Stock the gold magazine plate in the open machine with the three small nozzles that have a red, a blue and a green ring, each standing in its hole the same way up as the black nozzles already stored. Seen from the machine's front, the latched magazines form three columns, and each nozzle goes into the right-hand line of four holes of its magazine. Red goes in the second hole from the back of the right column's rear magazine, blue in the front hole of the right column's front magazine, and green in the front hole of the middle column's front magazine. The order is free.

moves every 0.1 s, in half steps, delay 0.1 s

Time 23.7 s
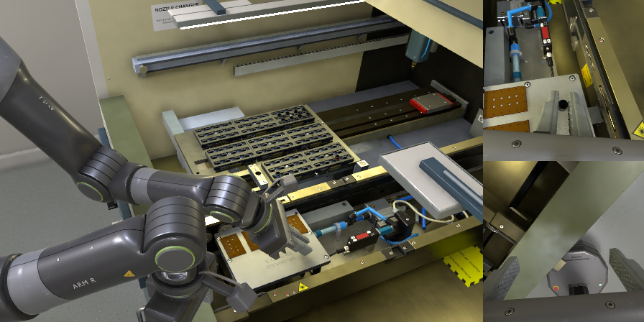C540 R481649330500600500462500407110e411616323 L533669386570571510514500401011e430645413

L496448516
L498440536500498500500
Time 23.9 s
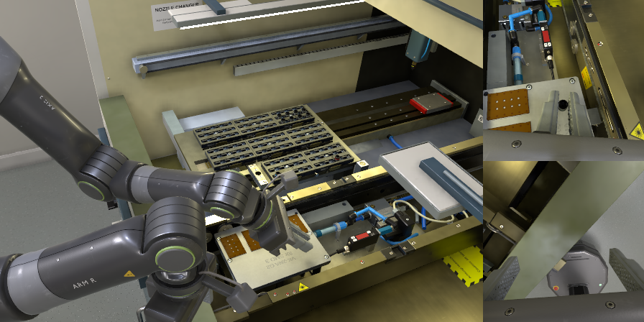C540 R481649330500600500462500407110e411616323 L533664387570571510514500401011e432644414

L497458566500496500500
L492482590500494500500
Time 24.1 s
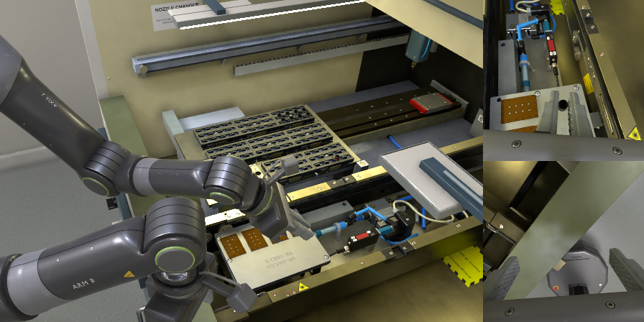C540 R481649330500600500462500407110e411616323 L534659390570571510514500401011e433643417

L484494599500494500500
L478496599500494500500
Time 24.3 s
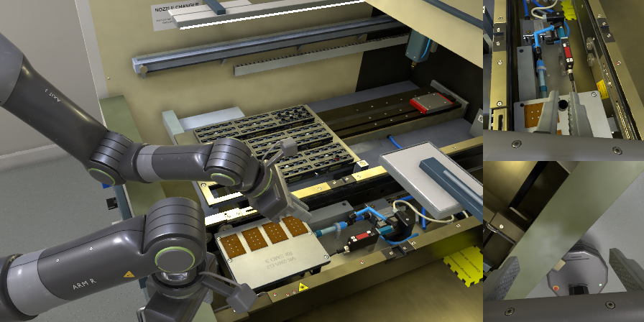C540 R481649330500600500462500407110e411616323 L533657400570571511516500401011e433643425

L468498595500494500500
L461498591502494499500
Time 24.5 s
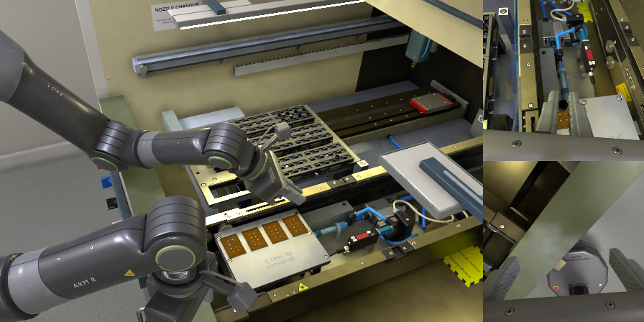C540 R481649331500600500462500407110e411616323 L531657412569571513519500402011e430643435

L451498588502494499500
L442496584500494500500
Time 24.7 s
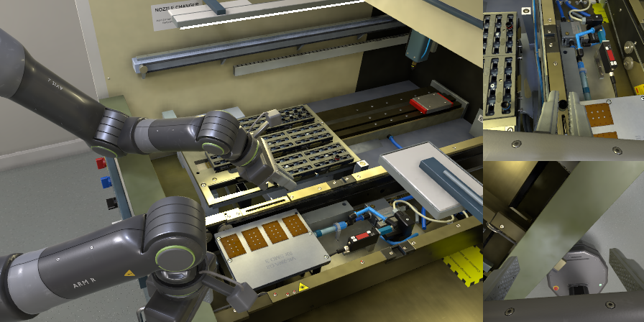C540 R481649330500600500462500407110e411616323 L527657422569571515521500402011e427642446

L433496577500494500500
L427498570500494500500
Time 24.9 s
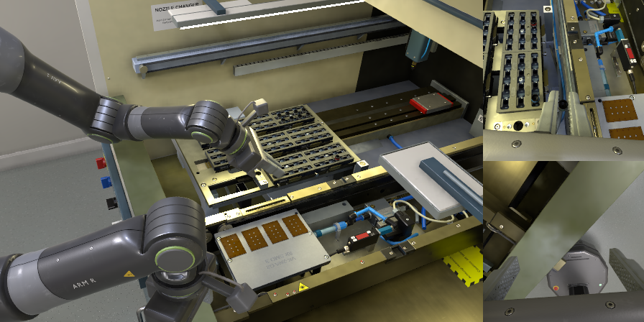C540 R481649330500600500462500407110e411616323 L519657434569571517524500403011e418639462

L420498562500494500500
L416498555500494500500
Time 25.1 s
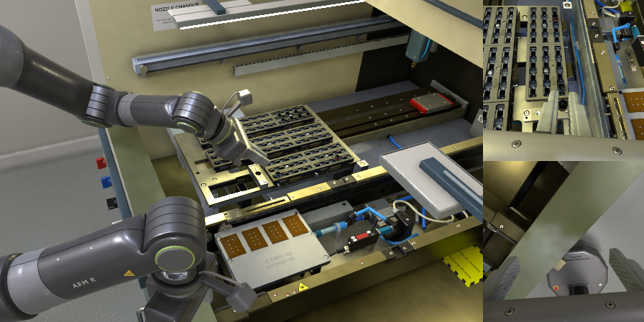C540 R481649330500600500462500407110e412616323 L510657442568571518526500403011e411635472

L414500547500494500500
L417504537500494500500
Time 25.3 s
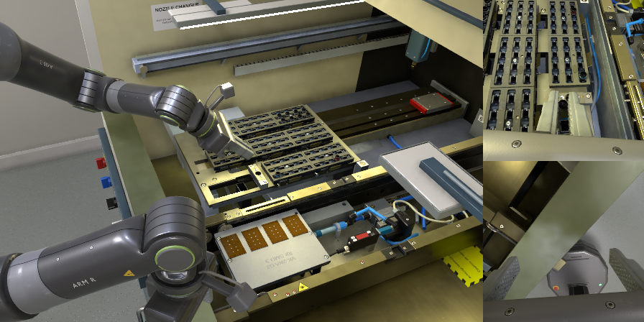C540 R481649330500600500462500407110e412616323 L501657447568571520528500404011e403630481

L437516525
L459526517
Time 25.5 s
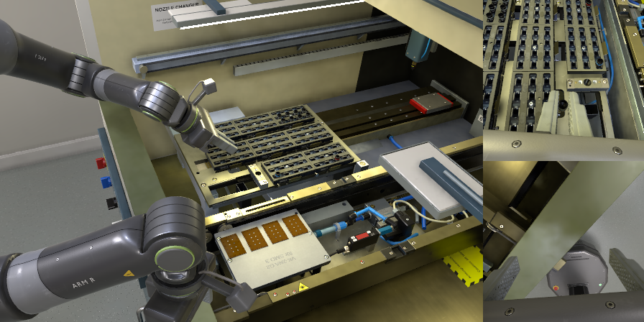C540 R481649330500600500462500407110e412616323 L492658451568570521530500405011e397627486

L479526506501498502500
L494520500
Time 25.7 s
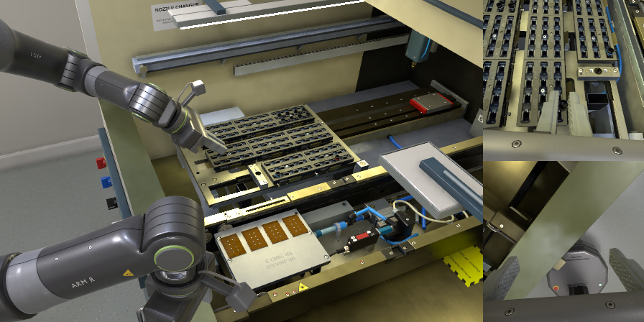C540 R481649330500600500462500407110e412616323 L489661452568571521530500405011e395627486

L498512499
L498506499
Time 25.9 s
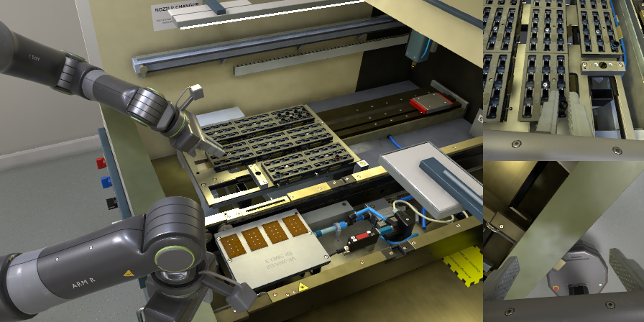C540 R481649330500600500462500407110e412616323 L489663453567571522531500405011e394629485

hold
hold
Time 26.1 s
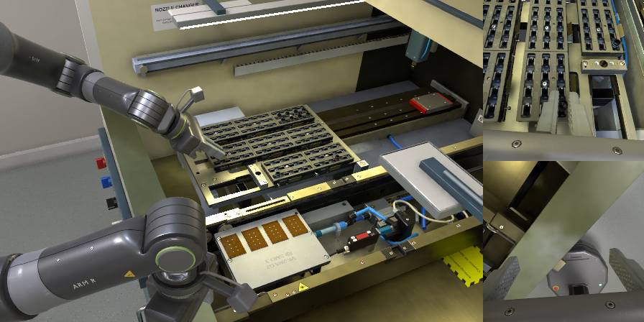C540 R482649330500600500462500407110e412616323 L489664452567571522531500405011e393630484

hold
hold
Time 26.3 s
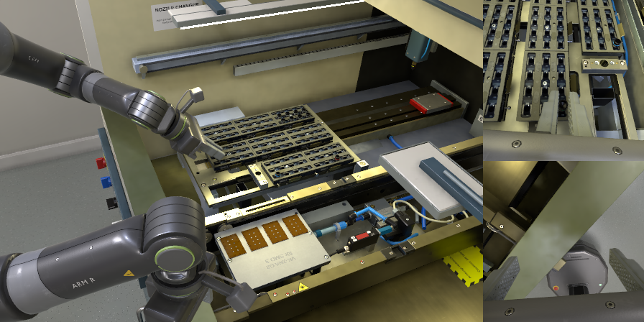C540 R481649330500600500462500407110e412616323 L489664453567571522531500405011e393630484

L498504501
L498508501
L498510501
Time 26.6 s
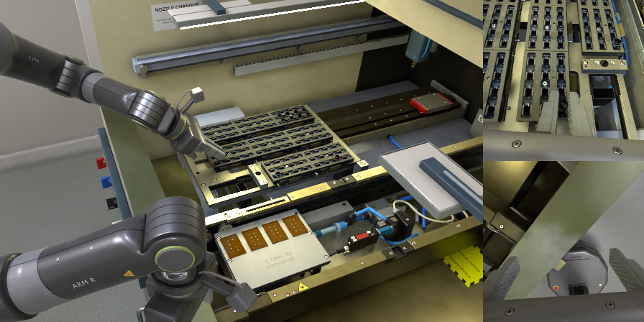C540 R481649330500600500462500407110e412616323 L489665453567571522531500405011e393630484

L498510499
L498508499
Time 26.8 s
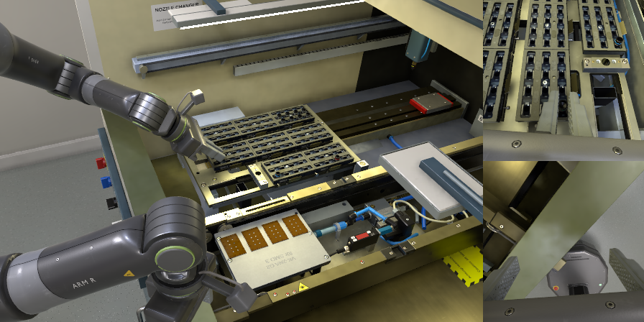C540 R481649330500600500462500407110e412616323 L489666453567571522531500405011e392631483

L498506499
L498504499
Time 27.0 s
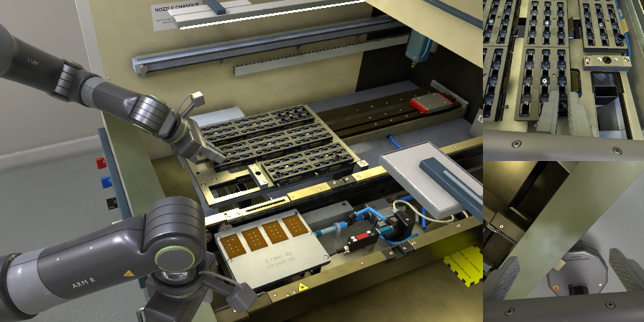C540 R481649330500600500462500407110e412616323 L489668453567571522531500405011e392632482

L498502499
hold
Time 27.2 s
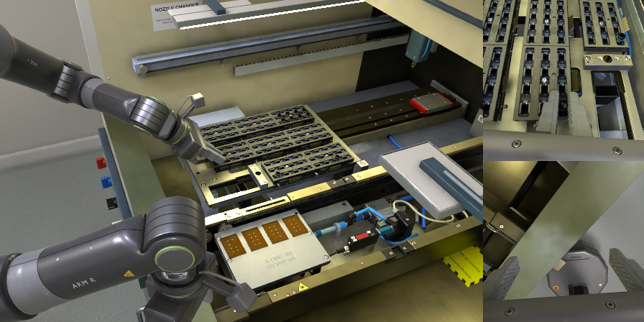C540 R481649330500600500462500407110e412616323 L489668453567571522531500405011e392632482

hold
hold
L498498499499500498516
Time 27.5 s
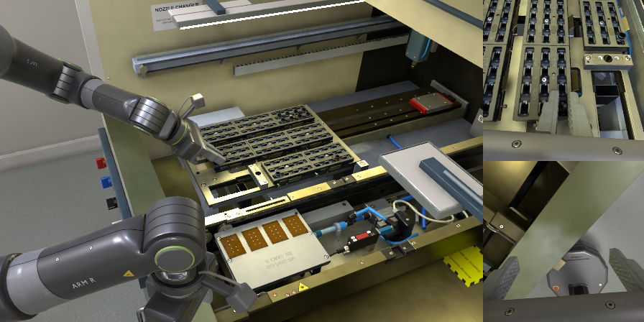C540 R481649330500600500462500407110e412616323 L489668453567571522531500405011e392633482

hold
hold
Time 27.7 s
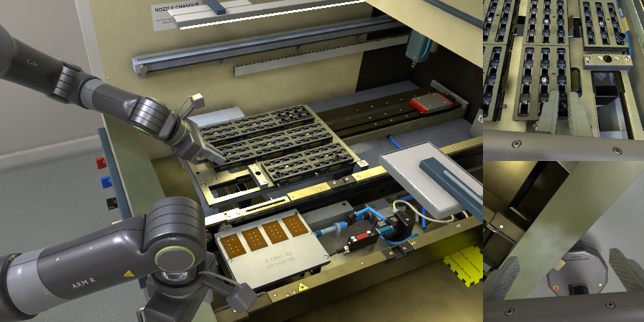C540 R481649330500600500462500407110e412616323 L489668453567571522531500405011e391633482

hold
hold
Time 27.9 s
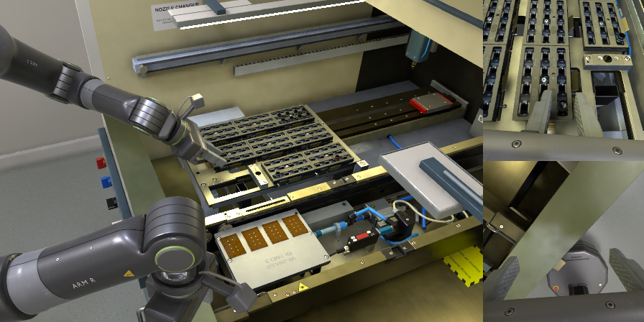C540 R481649330500600500462500407110e412616323 L489668453567571521531500405027e391633482

L496486499
L496472499500500500512
